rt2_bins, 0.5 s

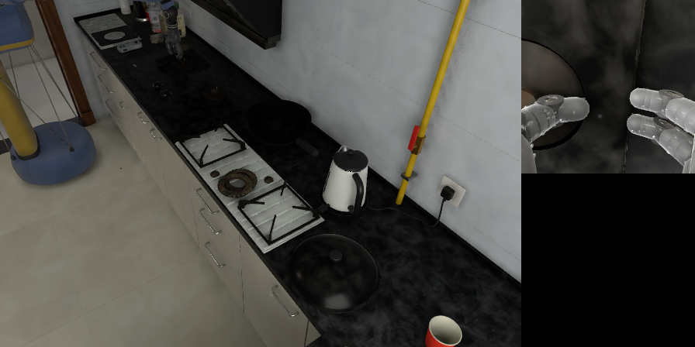R 875 -494 27, -1 9 -100, -10 99 9, 40, tips 0 -31 159, 15 31 160, -15 32 160. Base. Camera 292 -2694 1114, 34 65 -68, 89 -47 -1

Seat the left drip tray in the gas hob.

0 128 128 127 130 128 128 173 128 121 130 128 134 131 128 134 131 128 128 128
